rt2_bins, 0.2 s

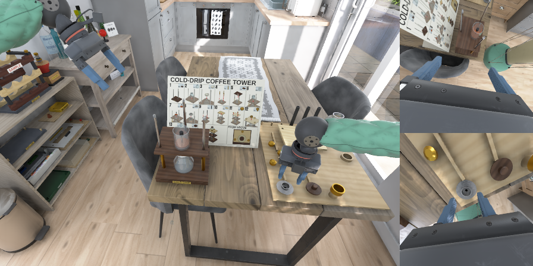R 527 -359 78, 0 0 -100, -47 -88 0, 50. L 737 203 379, -10 -52 -85, -98 19 1, 110. Base. Camera 145 -9 646, 75 -7 -66, -9 -100 0

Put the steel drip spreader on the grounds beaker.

0 128 128 123 128 128 128 139 128 128 128 128 128 128 0 128 128 128
